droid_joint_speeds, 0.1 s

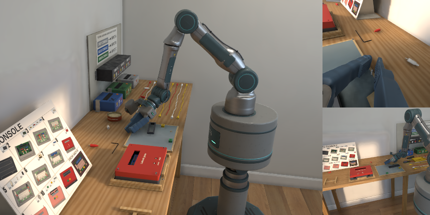R joints 11 43 127 133 49 17, 614 30 16, 71 42 -56, 44 -89 -11, 13. Torso joints 130. Base. Camera 791 1436 660, -22 -91 -35, -98 22 4

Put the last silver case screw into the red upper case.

[-0.01, 0.01, 0.00, 0.02, 0.01, -0.01, 0.86, 0.000, 0.000, 0.000, 0.00]
